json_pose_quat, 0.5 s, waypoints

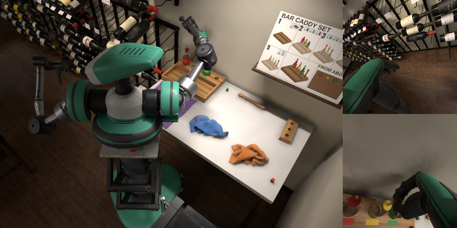R 676 -366 237, 1 2 -100, 55 -84 -1, 5, tips 15 34 124, 24 52 125, 6 57 125, -10 43 56, -22 42 51. L 384 456 202, 0 0 -100, -100 0 0, 96, tips 15 12 123, 21 -106 124, 4 -106 125, -13 -107 122, -28 -104 102. Base. Camera -704 -238 1169, 64 3 -77, 3 -100 -1
{"right": {"position": [0.676, -0.366, 0.237], "rotation": [0.007, -0.958, -0.285, -0.007], "gripper": 0.005, "thumb": [0.015, 0.034, 0.124], "index": [0.024, 0.052, 0.125], "middle": [0.006, 0.057, 0.125], "ring": [-0.010, 0.043, 0.056], "little": [-0.022, 0.042, 0.051]}, "left": {"position": [0.384, 0.456, 0.202], "rotation": [0.001, 0.707, -0.707, 0.000], "gripper": 0.096, "thumb": [0.015, 0.012, 0.123], "index": [0.021, -0.106, 0.124], "middle": [0.004, -0.106, 0.125], "ring": [-0.013, -0.107, 0.122], "little": [-0.028, -0.104, 0.102]}, "base": [0.000, 0.000, 0.000]}

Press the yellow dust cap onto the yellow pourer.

{"right": {"position": [0.676, -0.366, 0.231], "gripper": 0.000, "thumb": [0.014, 0.046, 0.120], "index": [0.023, 0.051, 0.124], "middle": [0.006, 0.046, 0.119], "ring": [-0.011, 0.042, 0.056], "little": [-0.021, 0.041, 0.051]}, "left": {"rotation": [0.000, 0.707, -0.707, 0.001]}}
